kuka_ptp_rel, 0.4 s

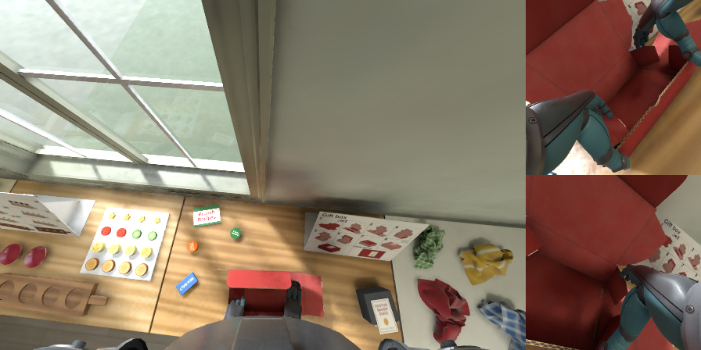R joints -35 30 -74 96 -69 -76 119, -19 -103 69, 5 -1 -100, 97 -25 5, 96, tips 15 -36 107, 21 129 107, 4 130 108, -13 131 105. L joints -38 38 -70 101 -71 -53 95, -47 103 63, -5 3 -100, -94 32 5, 51, tips 15 -2 124, 16 -92 125, 6 -43 74, -10 -40 66. Torso joints 675. Base. Head 0 69. Camera 216 0 964, 36 0 -93, 0 -100 0

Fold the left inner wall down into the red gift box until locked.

R: PTP_REL {A1 0.90, A2 -0.34, A3 -1.08, A4 -1.30, A5 0.36, A6 -0.37, A7 0.99}
L: PTP_REL {A1 -0.08, A2 0.13, A3 0.00, A4 0.25, A5 0.05, A6 -0.08, A7 -0.12}
L: GRIP(50.7)
L: SET_index({index_x -1.0, index_y -0.1, index_z 0.0})
SET_torso({t1 -1.1})
